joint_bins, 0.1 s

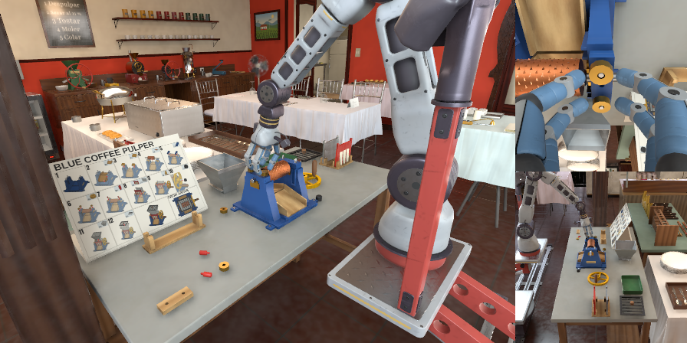R joints -7 11 125 -3 29 -81, 765 52 189, 25 1 -97, -1 100 0, 32, tips 18 -24 147, 18 24 147, -18 24 146, -18 -24 146. Torso joints 369. Base. Camera 107 699 550, 67 -64 -38, -70 -71 -3

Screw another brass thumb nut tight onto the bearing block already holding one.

132 129 127 148 131 77 66 128 128 128 128 128 128 128 128 128 128 128 128 128 128 128 128
